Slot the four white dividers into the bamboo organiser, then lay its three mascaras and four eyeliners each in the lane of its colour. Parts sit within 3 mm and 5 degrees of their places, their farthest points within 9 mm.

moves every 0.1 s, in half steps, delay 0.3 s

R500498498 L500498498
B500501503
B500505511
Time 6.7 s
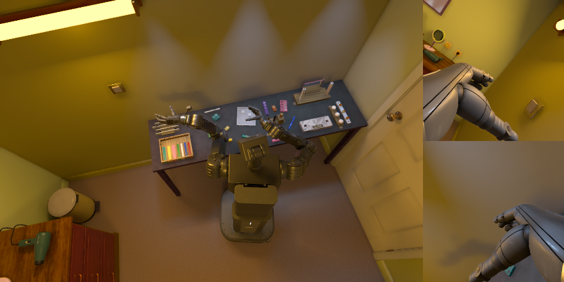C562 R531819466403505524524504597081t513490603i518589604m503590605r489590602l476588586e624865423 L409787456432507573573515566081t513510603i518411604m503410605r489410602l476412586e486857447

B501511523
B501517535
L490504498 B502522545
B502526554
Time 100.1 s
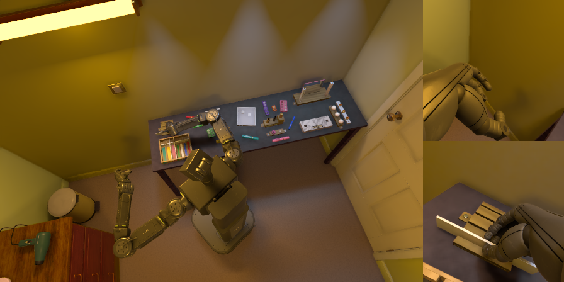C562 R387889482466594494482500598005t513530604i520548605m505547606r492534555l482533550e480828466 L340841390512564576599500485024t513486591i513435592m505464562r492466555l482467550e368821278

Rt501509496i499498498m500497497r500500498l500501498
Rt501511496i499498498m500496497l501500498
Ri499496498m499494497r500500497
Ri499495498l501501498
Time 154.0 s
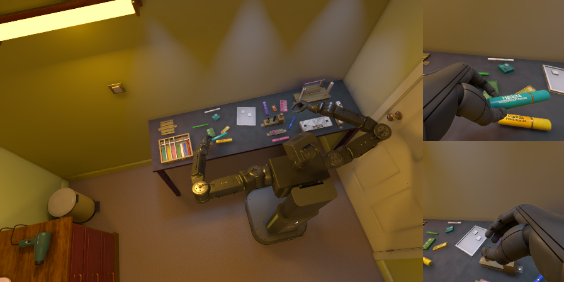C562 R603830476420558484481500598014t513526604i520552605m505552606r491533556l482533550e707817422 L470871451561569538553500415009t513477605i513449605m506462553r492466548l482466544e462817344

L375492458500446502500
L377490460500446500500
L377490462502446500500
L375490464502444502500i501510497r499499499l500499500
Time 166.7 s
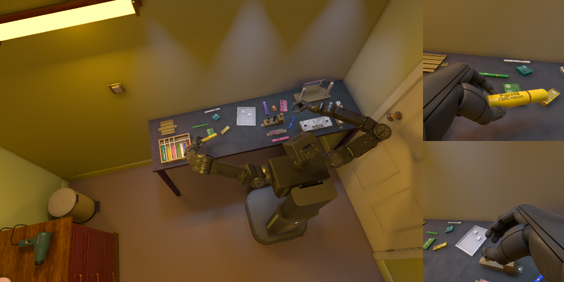C562 R603830476420558484481500598014t513526604i520552605m505552606r491533556l482533550e707817422 L451871448557570544560501420009t513475604i512444605m506462553r492465547l482465543e466788367

L373490448498422498500e502498482
L373492448498422498500e509476536
L373492450498420500500e515464580
L371496454498420502500e516470608
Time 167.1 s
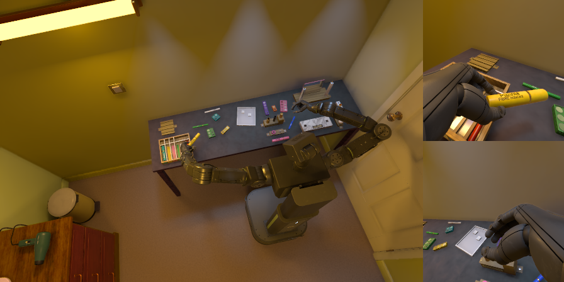C562 R603830476420558484481500598014t513526604i520552605m505552606r491533556l482533550e707817422 L432869442536569563586501449009t513475604i512444605m506462553r492464547l482465543e466789359

L381510458498428502500e510492612
L397528464500440502500e502518606
L422544473500456502500t500491498e496536592
L452554481500472502500e493544570
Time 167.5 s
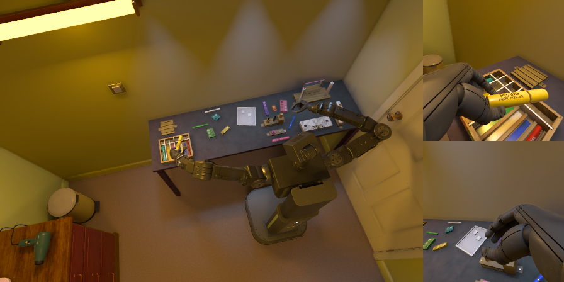C562 R603830476420558484481500598014t513526604i520552605m505552606r491533556l482533550e707817422 L410869434507569572600499491009t513475604i512444605m506462553r492464547l482465543e468785366

L476548490
L492534496
L498520498
hold
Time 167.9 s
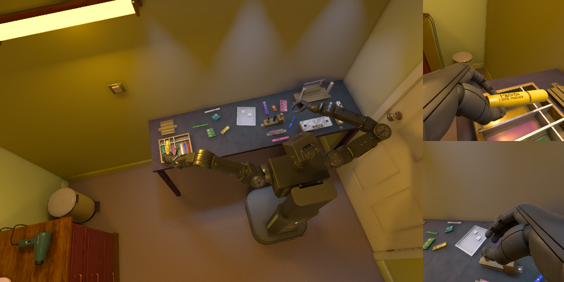C562 R603830476420558485481500598014t513526604i520552605m505552606r491533556l482533550e707817422 L395875429487570571598499518009t512475604i512444605m506462553r492464547l482465543e467789380

hold
hold
hold
L504498498
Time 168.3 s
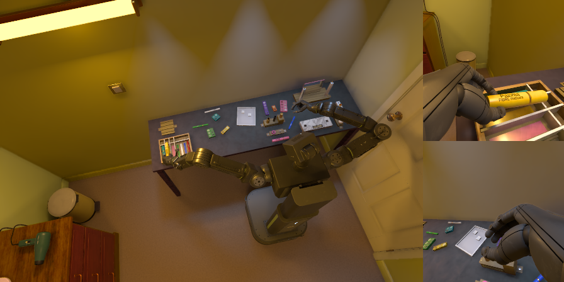C562 R603830476420558484481500598014t513526604i520552605m505552606r491533556l482533550e707817422 L394879429485569570598500521009t512475604i512444605m506462553r492464547l482465543e466793383

L504500498498498500500
L506506498496498500500
L508512498492498500500
L506516500490498500500
L504518502488498498500
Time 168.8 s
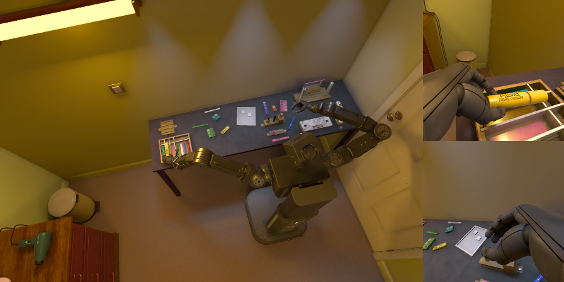C562 R603830476420558484481500598014t513526604i520552605m505552606r491533556l482533550e707817422 L394880429485570570598500521009t512475604i512444605m506462553r492464547l482465543e466793384

L502518504490498498500
L502518504490500498500
L502512502
L500506500494500500500
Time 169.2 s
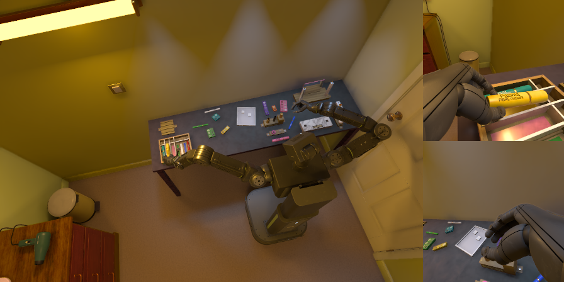C562 R603830476420558484481500598014t513526604i520552605m505552606r491533556l482533550e707817422 L395882429484573566597501522009t512475604i512444605m506462553r492464547l482465543e467794387

hold
hold
hold
Lt500492498i501507499
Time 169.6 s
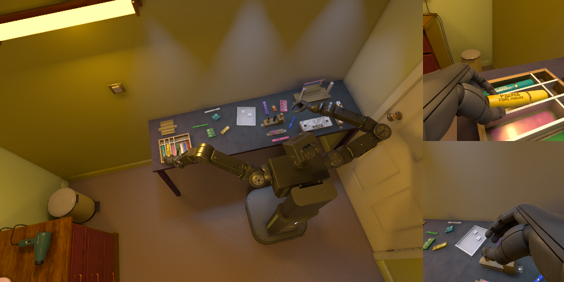C562 R603830476420558484481500598014t513526604i520552605m505552606r491533556l482533550e707817422 L395885429485576563597501522009t512475604i512444605m506462553r492464547l482465543e468795390

Lt500497499i500502499
Lt500501500i500499500
Lt500502500i500499500
Lt500502500i500498500
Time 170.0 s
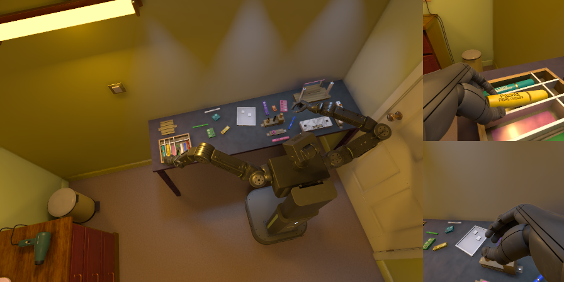C562 R603830476420558484481500598014t513526604i520552605m505552606r491533556l482533550e707817422 L394885429485577562597501523009t512475604i512444605m506462553r492464547l482465543e468795391

Lt500503500i500498500
Lt500504500i500496500
Lt501505500i500497500m500501504r500500503l500500502
Li500499500m500502506r500501503l500501503
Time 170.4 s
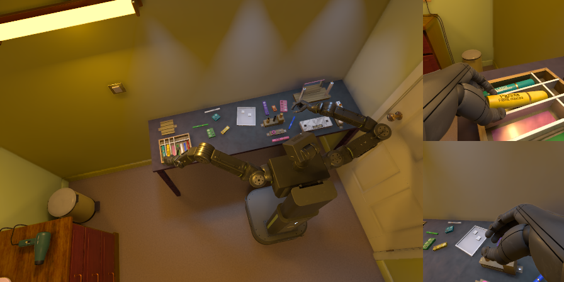C562 R603830476420558484481500598014t513526604i520552605m505552606r491533556l482533550e707817422 L394885429485577562597501523012t511477604i512442605m506462553r492464547l482465543e468795391

Lm500502506r500502506l500502505
Lm500500505r500500504l500501503
L502492500i500499500m500499504r500500503l500500503
L502484500i500499500r500500502l501500501
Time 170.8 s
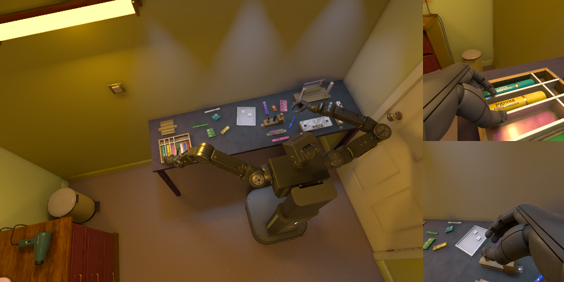C562 R603830476420558484481500598014t513526604i520552605m505552606r491533556l482533550e707817422 L394885429485577562597501523018t512482605i512439605m506464556r492465549l482466544e468795391

L502466498r500501503l501500501
L502452498r500500502l500500501e514466498
L502452498r500500501l500500501e516466502
L502462498l500500501e514476506
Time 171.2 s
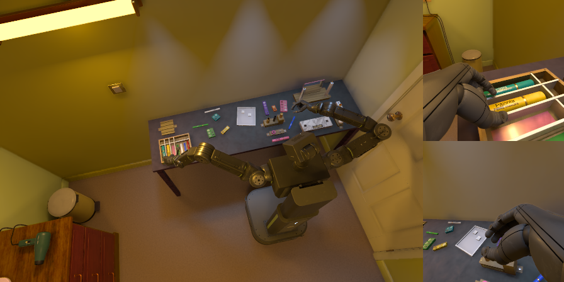C562 R603830476420558484481500598014t513526604i520552605m505552606r491533556l482533550e707817422 L394885429485577562597501523019t512482604i512438605m506464561r492465553l482467548e468795391

Le508488506
L500488500
hold
hold
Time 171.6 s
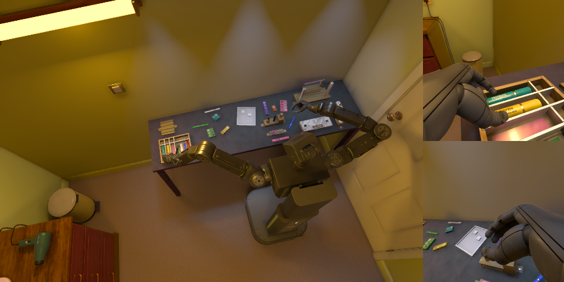C562 R603830476420558484481500598014t513526604i520552605m505552606r491533556l482533550e707817422 L395877429485577562597501523019t512483604i512438605m506464562r492466555l482467549e470789391

hold
B500501499
B502506490
B506515473
B510525455
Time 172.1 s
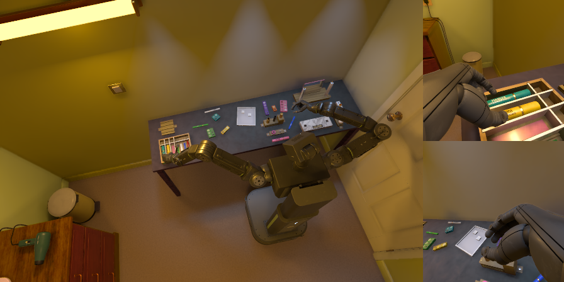C562 R603830476420558484481500598014t513526604i520552605m505552606r491533556l482533550e707817421 L394877429485577562597501523019t512483604i512438605m506464562r492466555l482467550e471789391

B512532444
B513535440
B513533443
B511527453
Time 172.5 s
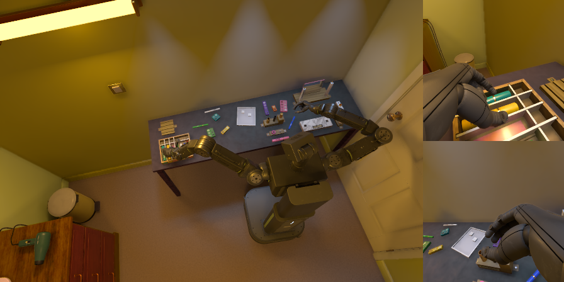C562 R606830476419557490488500599014t513526604i520552605m505552606r491533556l482533550e705817414 L395876445489577563599501515019t512483604i512438605m506464562r492466555l482467550e467789401

B507517469
B503507487
hold
hold
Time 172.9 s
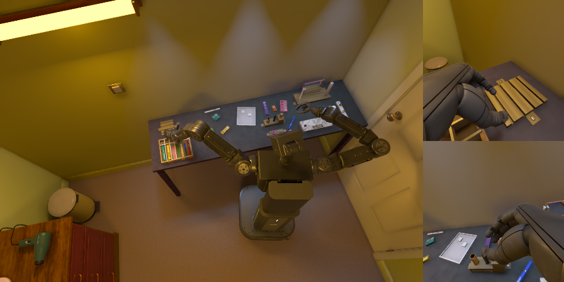C562 R610830475419558505506500600014t513526604i520552605m505552606r491533556l482533550e697817395 L396877482501577564600501498019t512483604i512438605m506464562r492466555l482467550e461789427

hold
hold
hold
hold
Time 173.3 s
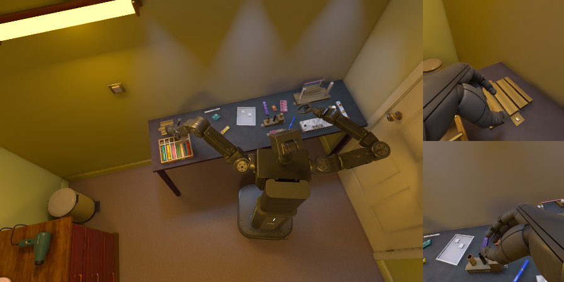C562 R611830474418558506507500600014t513526604i520552605m505552606r491533556l482533550e697817395 L398876484501577564600501497019t512483604i512438605m506464562r492466555l482467550e461788427

hold
L502498502500504500500t500497500i500503500
L504500508502510500500i501502500
L508506524502526500500t501492499i501507499m500500499r500500499l500500499
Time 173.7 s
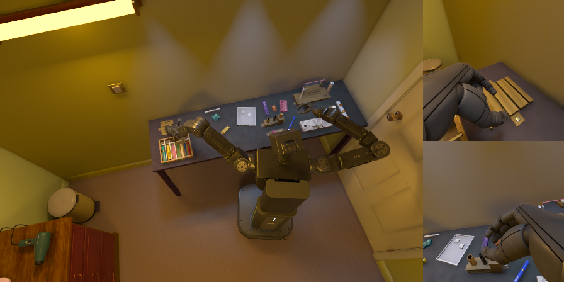C562 R611830475419558506507500600014t513526604i520552605m505552606r491533556l482533550e697817395 L397877484501577564600501497019t512483604i512438605m506464562r492466555l482467550e461789427

L513508536504540498500t500498500i500503500m500500501r500501500l500500501
L513508536504544498500t500497500i500503500m499500500l501500500
L514506528504540498500t500502501i500499501m500500501r500500501l500500501
L512504522504536500500t500502500
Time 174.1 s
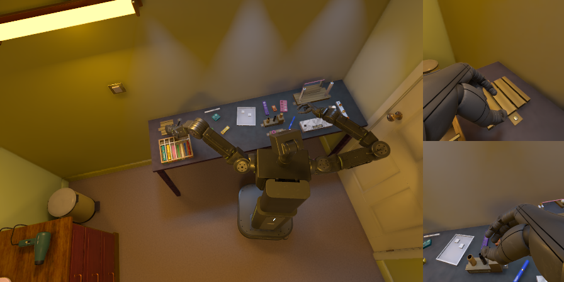C562 R611830475419558506507500600014t513526604i520552605m505552606r491533556l482533550e697817395 L398877486505577564600501491014t513479604i513441605m506464562r492466555l482467549e459790425

L510502518504532500500
L508502516504530500500t500501500
L514506516504532500500
L528512520504536498500
